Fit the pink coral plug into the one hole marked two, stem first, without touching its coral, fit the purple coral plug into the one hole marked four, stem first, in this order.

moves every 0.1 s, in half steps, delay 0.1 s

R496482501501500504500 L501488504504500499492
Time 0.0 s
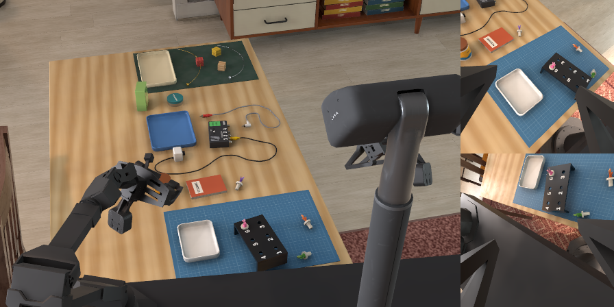C539 R562751539435575512558539572066 L459758537547559565578506438066

L508492511504506499500
L517500521504514499492
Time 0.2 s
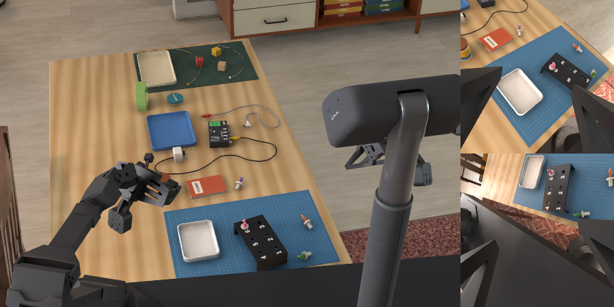C539 R562751539435575512558539572066 L459758537548559565578506438058

L536518537502530500500
L556536554500546498492
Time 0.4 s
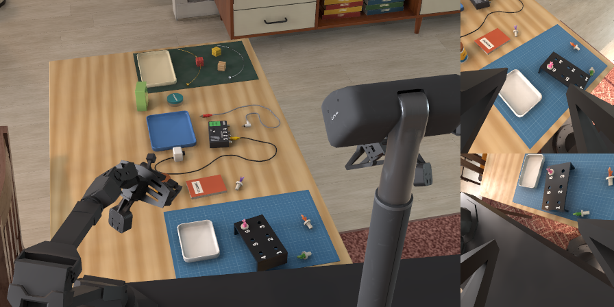C539 R562752538435575512558538572066 L460759538550559563574507434050

L579552567499562496500
L595564572497574495494
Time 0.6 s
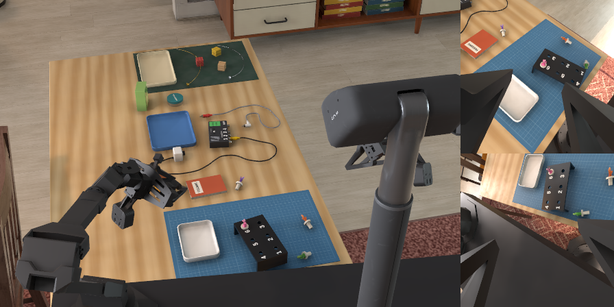C539 R562752538435575512558538572066 L463762540555560557567508426042

L602572577497578495500
L602578579495582495500
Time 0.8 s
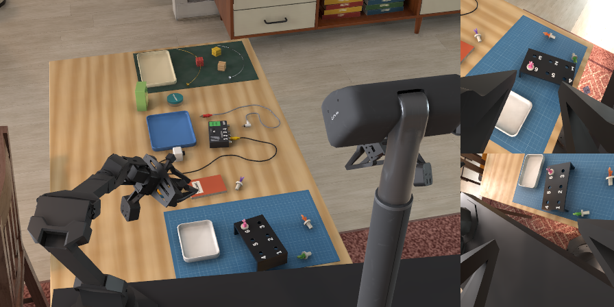C539 R562752538435575512558538572066 L472770546568561540546507411036

L602580579495582497500
L604582579496584499500
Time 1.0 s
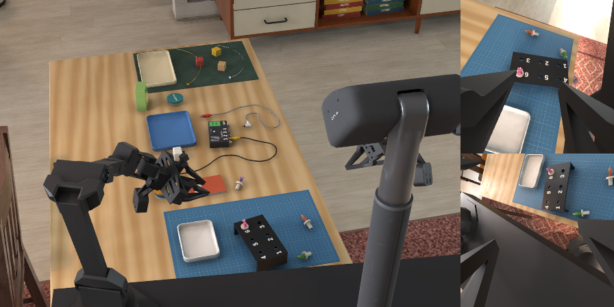C539 R562752538435575512558539572066 L480777552575562523525505403036

L602584577498584498500
L599584574500584500500
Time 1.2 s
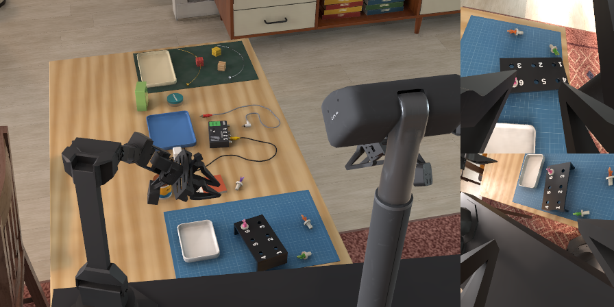C539 R562752538435575512558539572066 L487784558578562504503503400036

L587580564500576500500
L570570553502562500500
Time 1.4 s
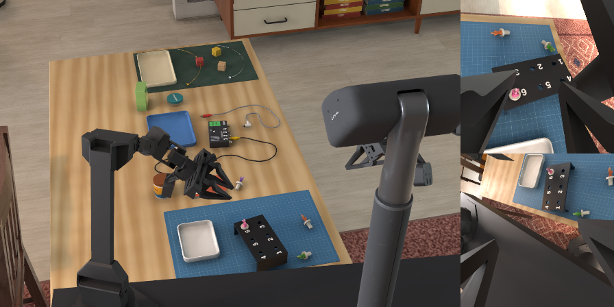C539 R562752538435575512558539572066 L493790562578562490486502401036

L551552539502542498500
L532532526504524497500
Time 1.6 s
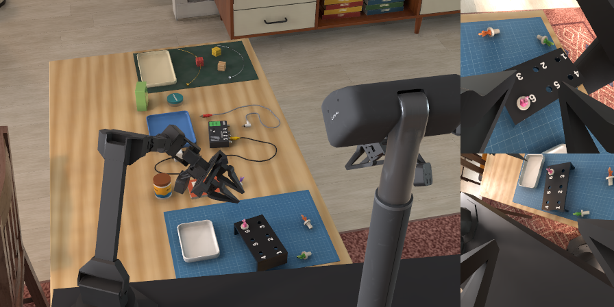C539 R562751538435575512558539572066 L500799567574562473465501406036

L518512517
hold
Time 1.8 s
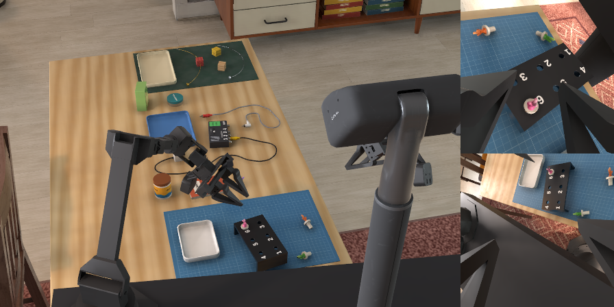C539 R562751538435575512558539572066 L502802568572562468460500408036

hold
hold
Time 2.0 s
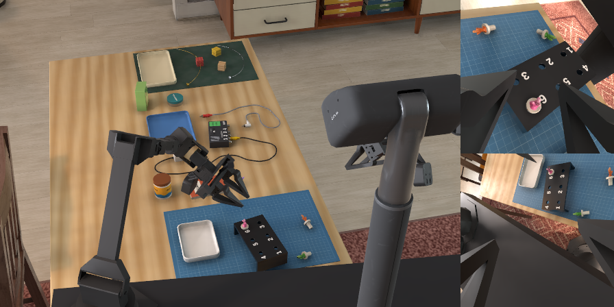C539 R562751538435575512558539572066 L502803568572562468459500409036

L507488505
L506498499
L506512489
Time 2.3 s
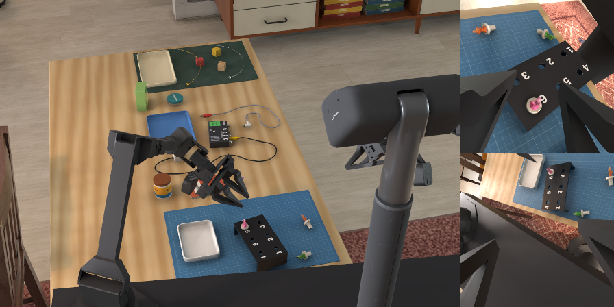C539 R562751538435575512558539572066 L502803568572562468459500409036

L506532480504500499500
L507552476504500499497
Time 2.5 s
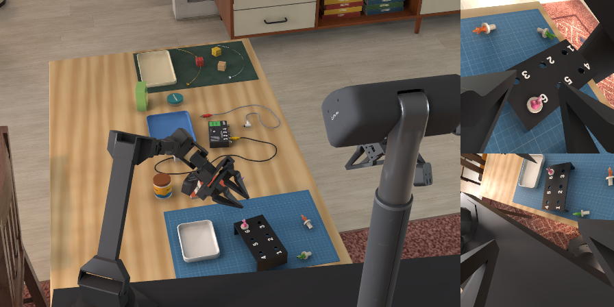C539 R562751538435575512558539572066 L502805568572562469459502409036

L508562480
L507564486504500499500
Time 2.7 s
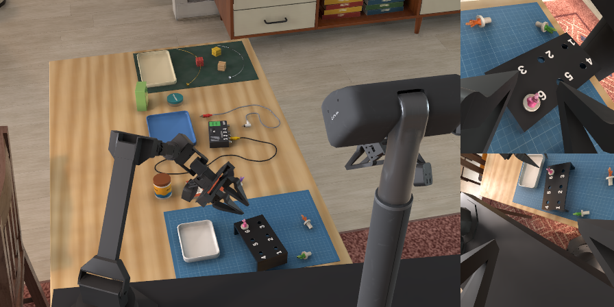C539 R562751538435575512558539572066 L502810566572562469459502409033

L507552496506498499500
L509538504
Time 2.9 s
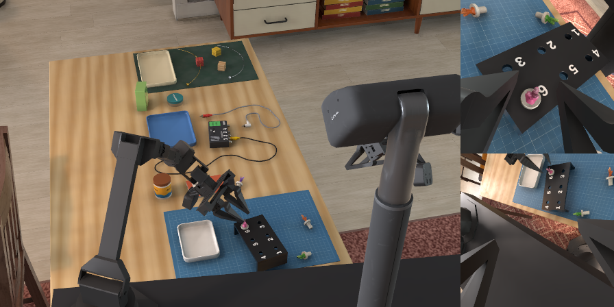C539 R562751538435575512558539572066 L502815565572563469459503409033

L508522509505500497500
L507510507
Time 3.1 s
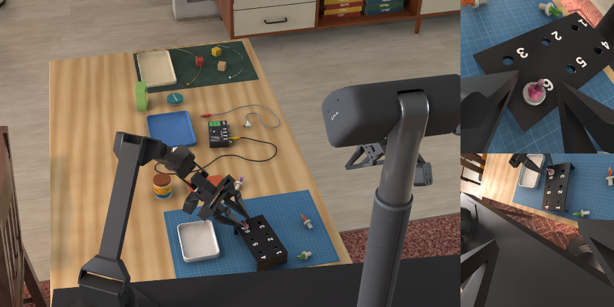C539 R562751538435575512558539572066 L502819565572563471460503409033

hold
hold
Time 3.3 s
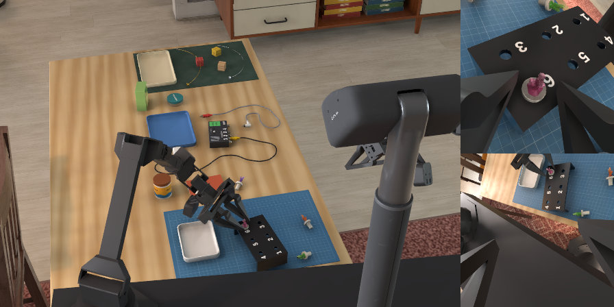C539 R562751538435575512558539572066 L502821564572563470459503409033

hold
hold
L508488511505500497479
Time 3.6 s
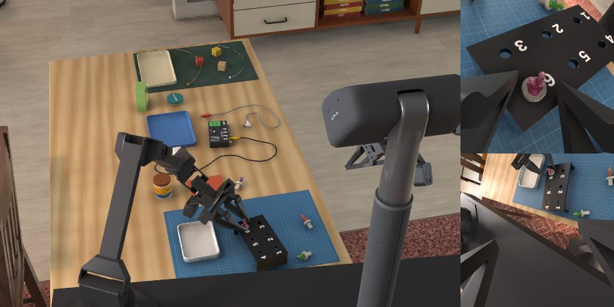C539 R562751538435575512558539572066 L502821564572563470459503409033

hold
hold
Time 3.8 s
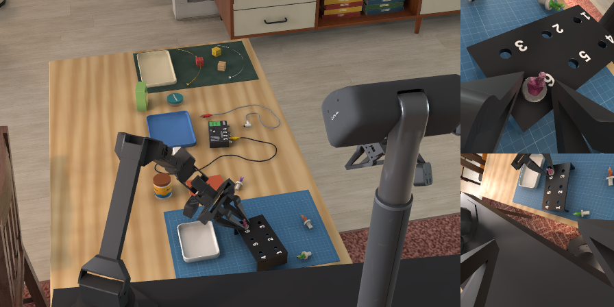C539 R562751538435575512558539572066 L502821564572563470459503409019

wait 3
L506472509505500497490
L506458509
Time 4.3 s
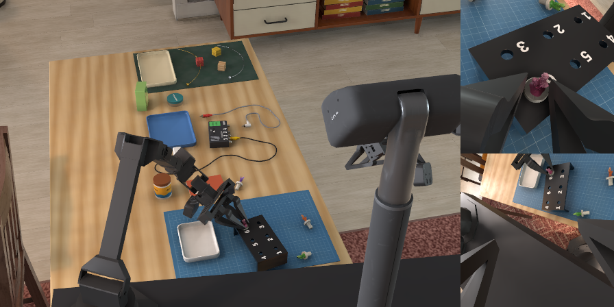C539 R562751538435575512558539572066 L502821565572563470459503409019

L506444509506500499500
L509428506508502500500
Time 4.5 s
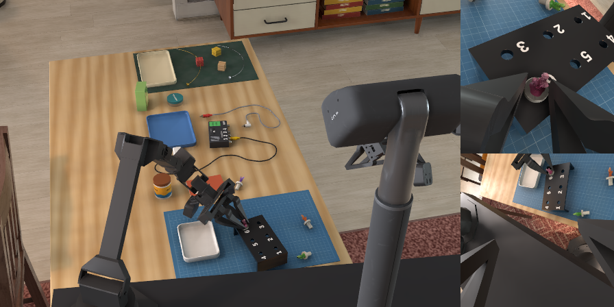C539 R562751538435575512558539572066 L502821564572563470459503409019

L524418505513504505500
L541414500519508514500
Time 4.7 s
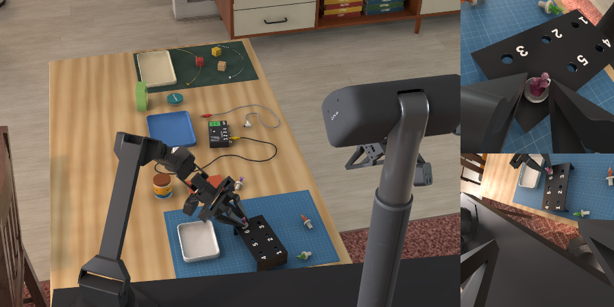C539 R562751538435575512558539572066 L502819565572563470459503409019

L567418486526514525500
L587430474530518537500
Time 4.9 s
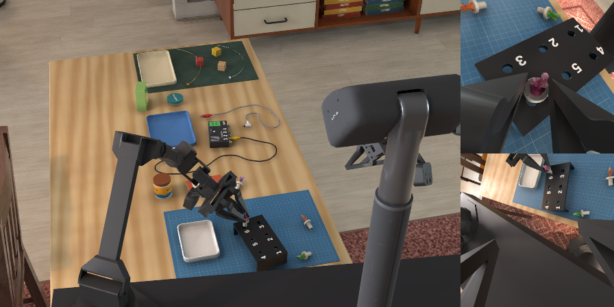C539 R562751538435575512558539572066 L503814564569566471458503409019

L588458472528520537500
L577486476525518532500
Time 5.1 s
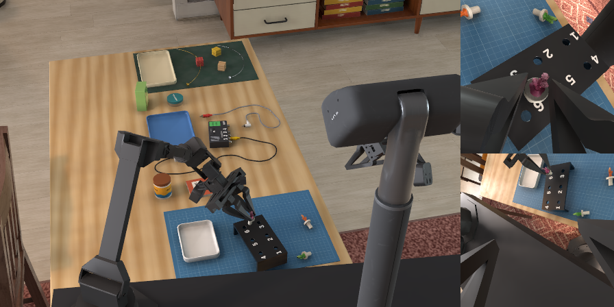C539 R562751538435575512558539572066 L508811562561574472455503411019

L549498490518512519500
L527498505514506509500
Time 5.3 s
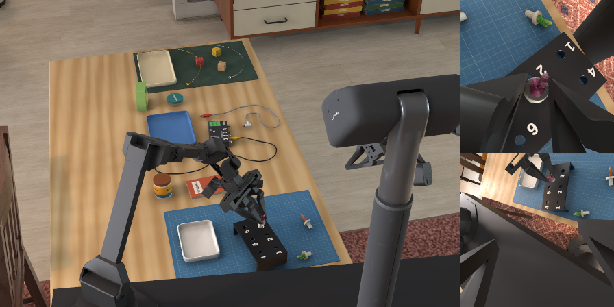C539 R562751538435575512558539572066 L515811558550582472449502414019

L513496512509502502500
hold
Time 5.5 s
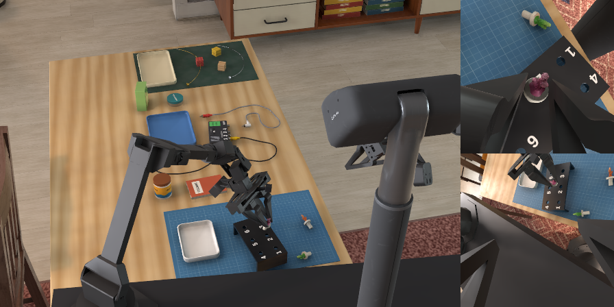C539 R562751538435575512558539572066 L517812557546585474447503415019

hold
hold
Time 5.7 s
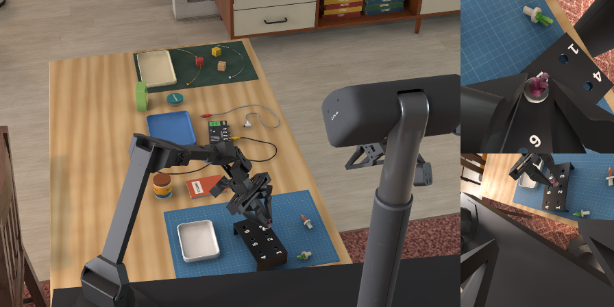C539 R562751538435575512558539572066 L517813557546585475447503416019

L514488509504498497500
L518492509502496498500
L520496508
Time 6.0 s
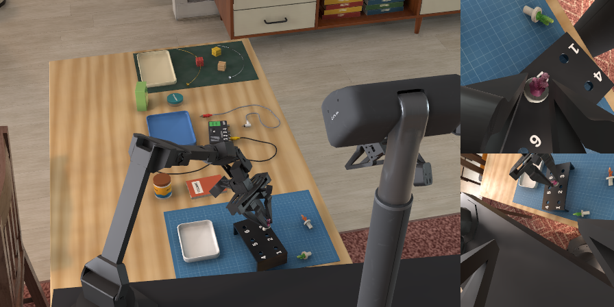C539 R562751538435575512558539572066 L517813557545585475447503416019

L520498506
L518496507503500495500
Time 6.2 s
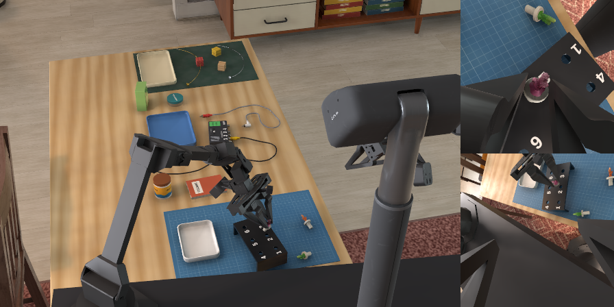C539 R562751538435575512558539572066 L517813558545585475447503415019

L516494507
hold
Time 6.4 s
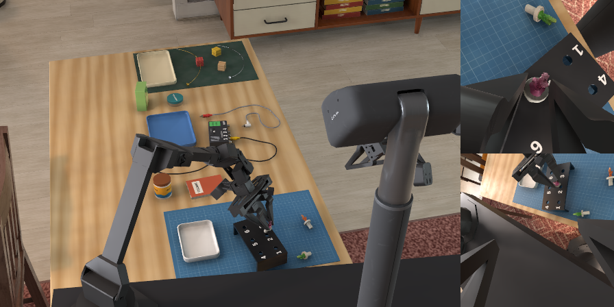C539 R562751538435575512558539572066 L518815557545585475448502415019

hold
hold
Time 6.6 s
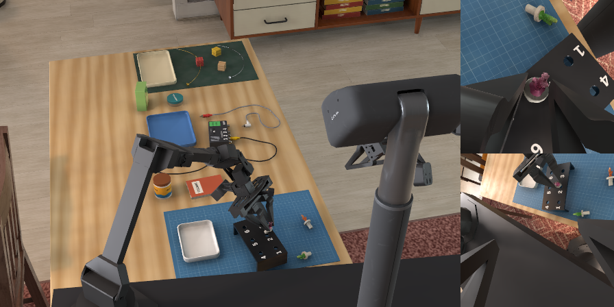C539 R562751538435575512558539572066 L518815557546585475448502415019

hold
L509490502504502497500
L508496498502502498500
L507500496
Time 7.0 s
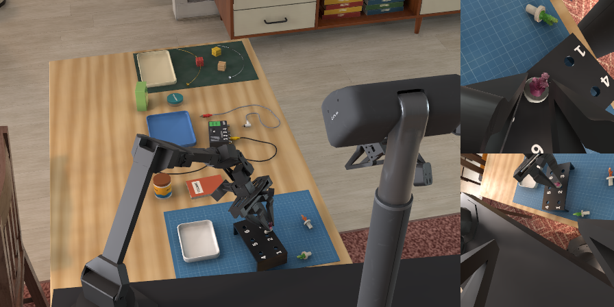C539 R562751538435575512558539572066 L518816557546585475448503415019

L507502494
L509502494
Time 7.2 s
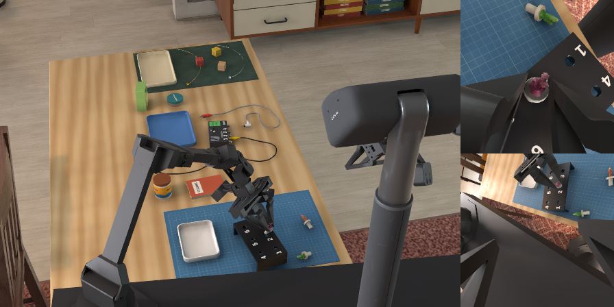C539 R562751539435575512558539572066 L518816557546585475448502415019

L509500494
L509500494
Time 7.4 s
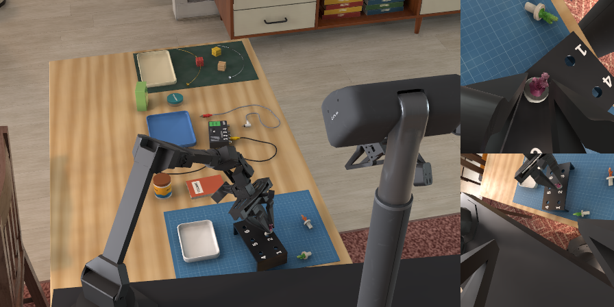C539 R562751539435575512558539572066 L518817557546585474448502415019

L507498494504504497500
L505496497
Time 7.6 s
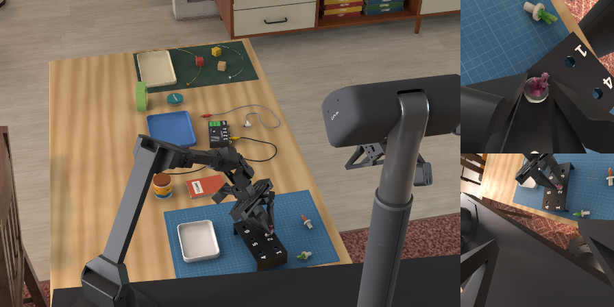C539 R562751539435575512558539572066 L519818556546585474448502415019

L506494499502502498500
hold
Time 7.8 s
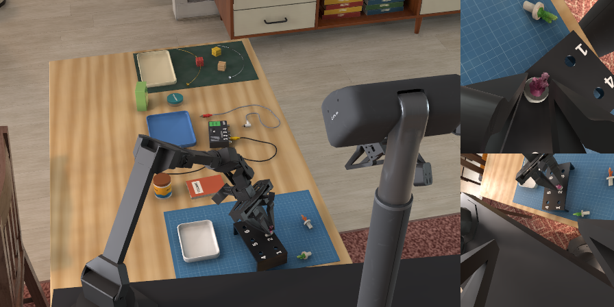C539 R562751539435575512558539572066 L518818556546585475447503415019

hold
L505490505501500496500
L504490511498498492500
L500492510496498489500
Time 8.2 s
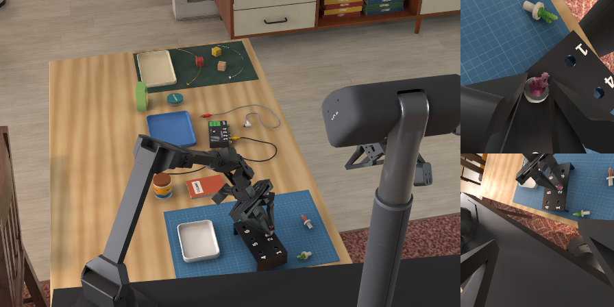C539 R562751539435575512558539572066 L518818556546585475447503415019

L497496507491498488500
L495498507490498484500
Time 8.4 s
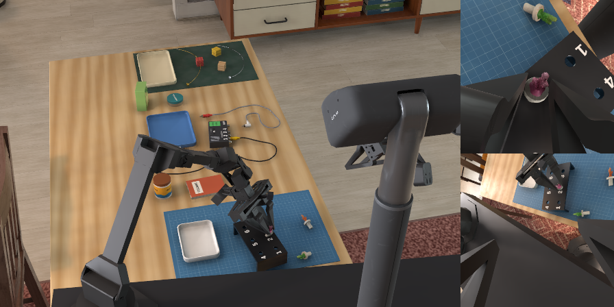C539 R562751539435575512558539572066 L518818557548583473448503415019

L495498507490498482500
L499496513492500479500
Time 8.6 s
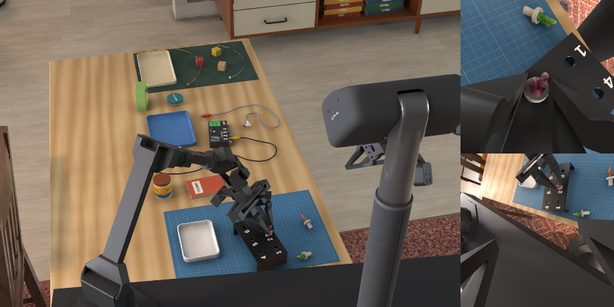C539 R562751539435575512558539572066 L518818557552580471448503415019

L499494516491498477500
L499496516491498475500
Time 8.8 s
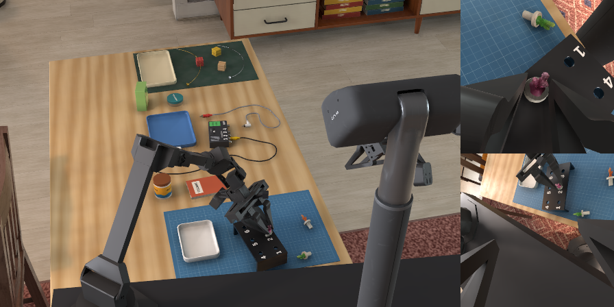C539 R562751539435575512558539572066 L518818557556577468448503415019

L499498516491498475500
L501496516494498479500
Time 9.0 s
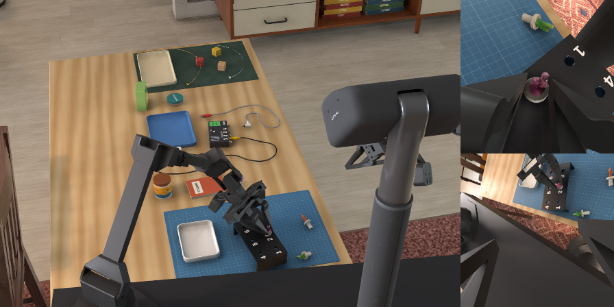C539 R562751539435575512558539572066 L517820557560572466448503415019

L503496516496498482500
L503494516497498486500
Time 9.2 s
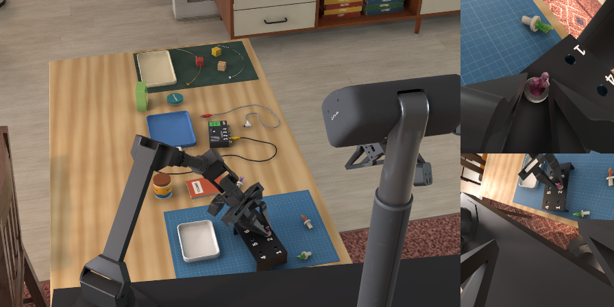C539 R562751539435575512558539572066 L517820557563568464448503414019

L503494516
hold
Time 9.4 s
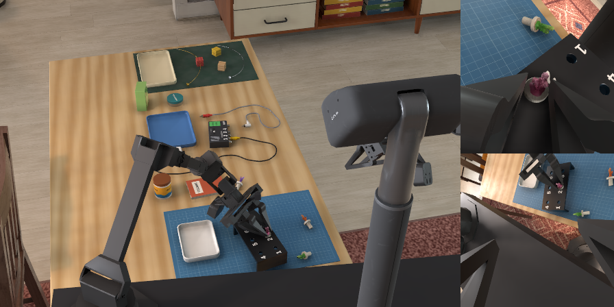C539 R562751539435575512558539572066 L517821557565567463448503414019

hold
L503490514505500497510
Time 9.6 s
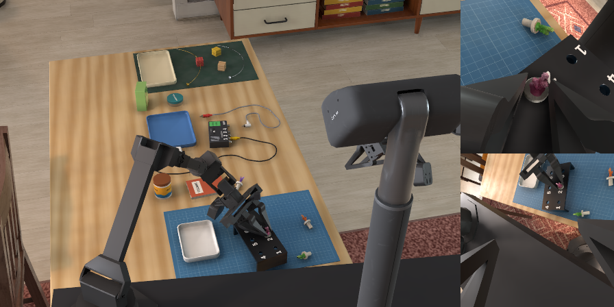C539 R562751539435575512558539572066 L517821557566565462449502414019

L503490514505500497509
hold
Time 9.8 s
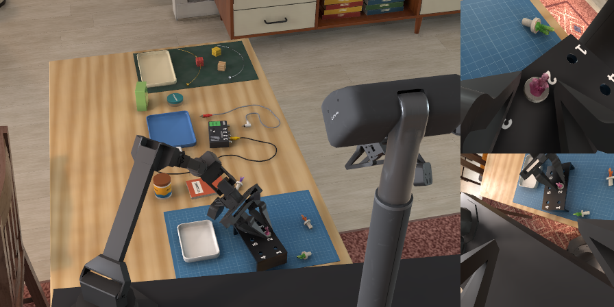C539 R562751539435575512558539572066 L517821557566565462449502414028

hold
L505488513504498497504
hold
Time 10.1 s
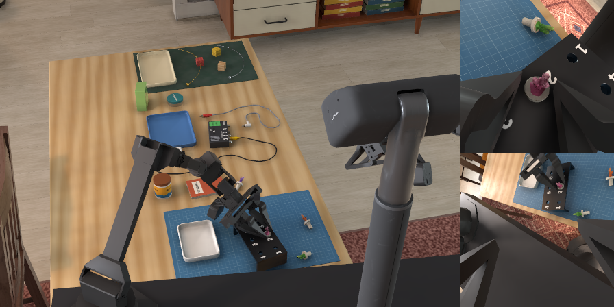C539 R562751539435575512558539572066 L517822557566565462448502414028

hold
hold
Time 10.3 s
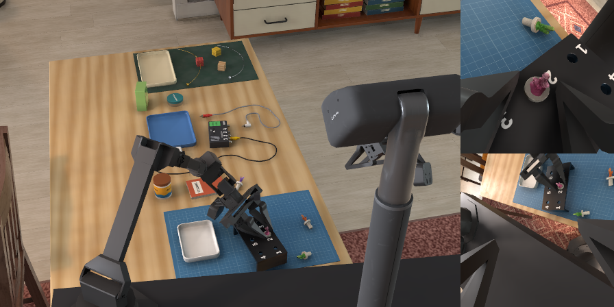C539 R562751539435575512558539572066 L517822558566565462449503414032

L503476514
L501456514506498499500
L495436515
L490416520
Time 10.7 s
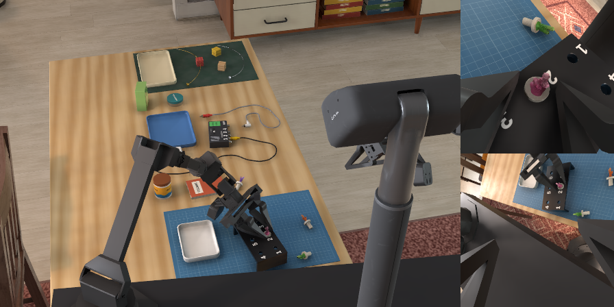C539 R562751539435575512558539572066 L517821557566565462449502414032

L487404525
L486408530509498494500
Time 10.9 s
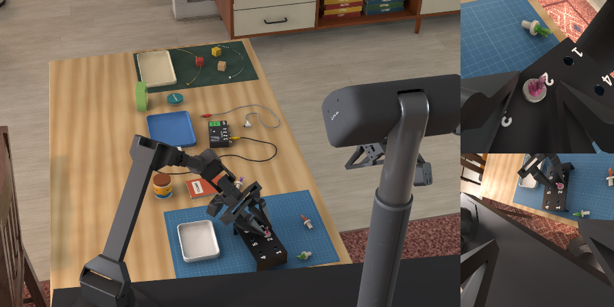C539 R562751539435575512558539572066 L516818558565566462449502414032

L490420529
L495436526
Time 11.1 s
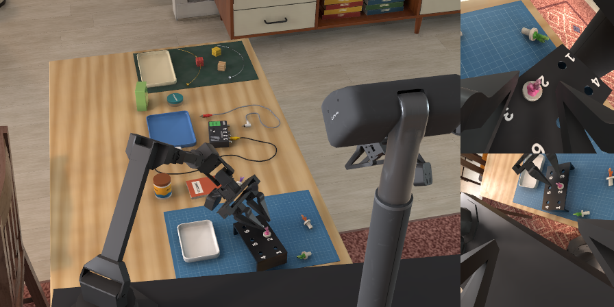C539 R562751539435575512558539572066 L515813559565566462449502414032

hold
hold
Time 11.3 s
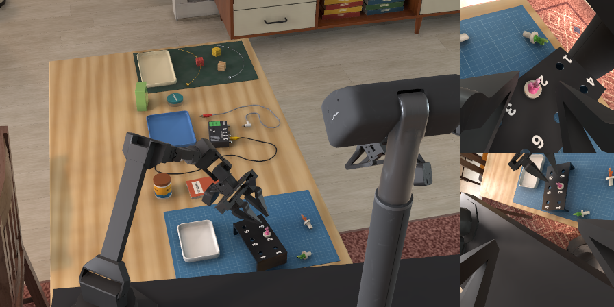C539 R562751539435575512558539572066 L514810560566566463449503414032

hold
L503456532507488496500
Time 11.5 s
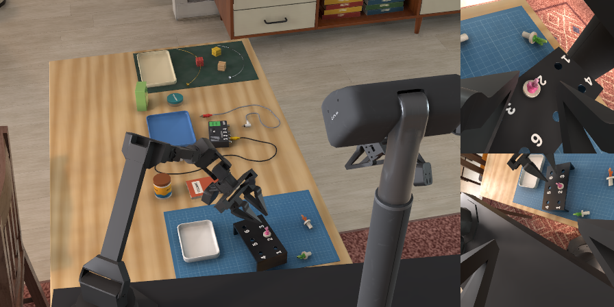C539 R562751539435575512558539572066 L514810560566566463449502414032

L500450549504476499503
L495442575499456504500
